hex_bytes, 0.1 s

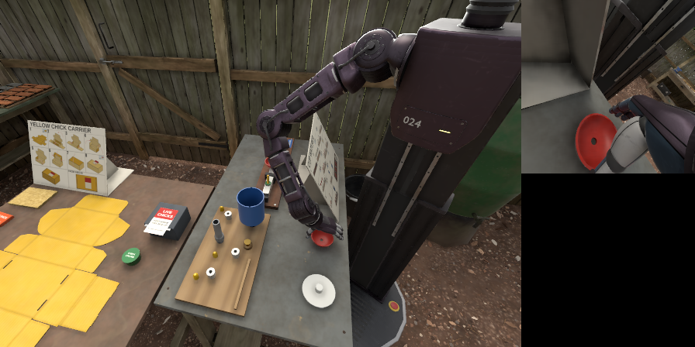R 202 722 502, 0 100 0, 99 0 12, 81, tips 13 -15 101, 17 91 103, 3 94 103, -11 95 99, -24 92 83. Base. Camera 758, -2 65 76, 100 3 0

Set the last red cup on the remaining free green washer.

7FE805826800800800000800800800800800800800800800800800800800800800800800800
